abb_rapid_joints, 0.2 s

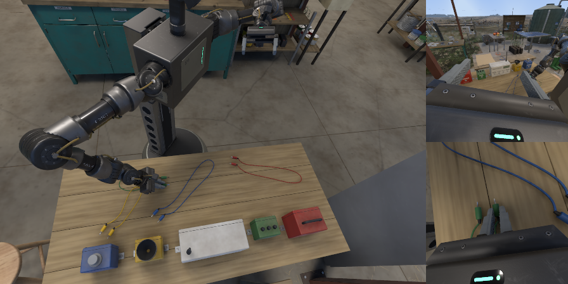R joints 49 103 -121 128 9 -4 -132, 235 -451 16, 49 36 -80, 59 -81 0, 12. L joints 99 54 -57 144 -35 -7 -66, 387 65 526, 32 -94 -11, -93 -29 -23, 110. Torso joints 734. Camera 516 -710 1020, -15 51 -85, 88 46 12
T_ROB_R: MoveAbsJ [49.4,103.2,-120.6,128.2,8.7,-4.2,-131.6], vmax, fine, tool0;
T_ROB_R: g_MoveTo 12.0;
T_ROB_L: MoveAbsJ [99.4,54.3,-57.2,143.9,-34.7,-6.6,-66.4], vmax, fine, tool0;
T_ROB_L: g_MoveTo 110.0;
Set_torso [734.0];

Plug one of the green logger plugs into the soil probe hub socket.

T_ROB_R: MoveAbsJ [49.8,104.3,-118.0,130.2,6.4,-6.2,-129.5], vmax, fine, tool0;
T_ROB_R: g_MoveTo 0.0;
T_ROB_L: MoveAbsJ [99.4,54.4,-57.1,143.9,-34.7,-6.6,-66.4], vmax, fine, tool0;
